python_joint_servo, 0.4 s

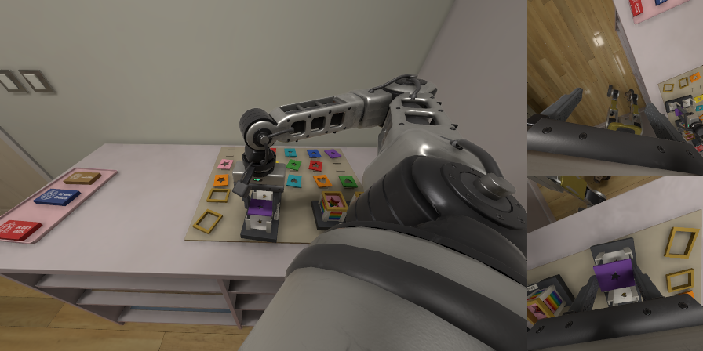R joints 107 81 -111 137 -91 86 113, 293 -289 965, -1 -1 -100, 84 54 -1, 61. L joints 143 14 -131 41 -39 115 -161, 481 207 1340, 0 0 -100, 0 -100 0, 110. Torso joints 433. Base. Head -50 40. Camera 95 -65 1315, 49 -59 -64, -77 -64 0
right.servo_j([1.861, 1.408, -1.932, 2.384, -1.591, 1.498, 1.970])
right.gripper.move(0.061)
left.servo_j([2.499, 0.239, -2.292, 0.712, -0.688, 2.006, -2.806])
left.gripper.move(0.110)
torso.move(0.433)
base.move(0.000, 0.000, 0.000)
head.move(-0.872, 0.700)

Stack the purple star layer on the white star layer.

right.servo_j([1.836, 1.390, -1.944, 2.380, -1.615, 1.470, 1.995])
right.gripper.move(0.058)
